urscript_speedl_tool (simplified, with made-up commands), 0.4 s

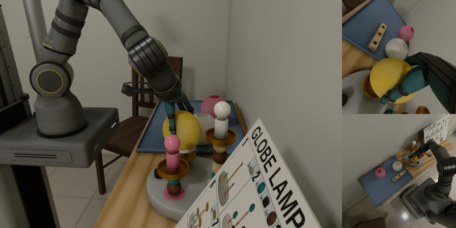R 19 271 577, 15 98 -10, 47 2 88, 69, tips 13 -3 105, 17 79 106, 3 79 105. Base. Camera 410, -1 38 93, 100 3 0

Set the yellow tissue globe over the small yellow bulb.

speedl(in_tool([0.014, 0.001, 0.012, 0.00, 0.05, 0.00]), a=5)
rq_move(83)
set_thumb([0.000, 0.000, 0.000])
set_index([0.000, 0.000, 0.000])
set_middle([0.000, 0.000, 0.000])
set_base([0.000, 0.000, 0.000])
